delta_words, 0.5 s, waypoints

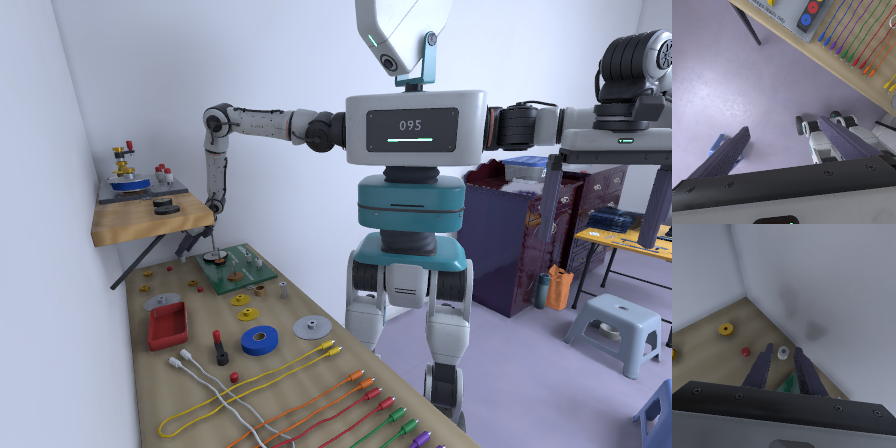R -593 468 1134, -65 74 17, 26 0 96, 39. L 412 197 490, 0 100 0, -96 0 28, 128. Base. Camera 515, -1 32 95, 100 3 0

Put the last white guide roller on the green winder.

R left 12 down 20 away 4 tipaway 0 L right 0 B500500500
